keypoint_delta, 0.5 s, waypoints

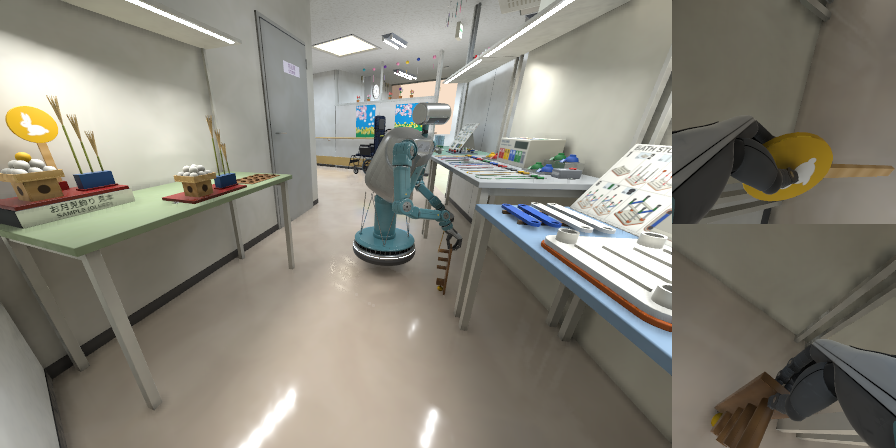R 714 703 1360, -9 99 5, 92 10 -39, 6, tips 15 32 124, 22 52 125, 4 54 124. L 840 689 1739, 19 88 44, -90 -2 43, 3, tips 14 -35 124, 19 -53 126, 3 -54 125. Base. Camera 1036, -1 37 93, 100 1 0

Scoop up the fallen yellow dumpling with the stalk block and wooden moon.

R500499500506500498494499502t506530487i496478488m501493496 L500499500503501498495501502t501476490i500516493m501506497 B472493500
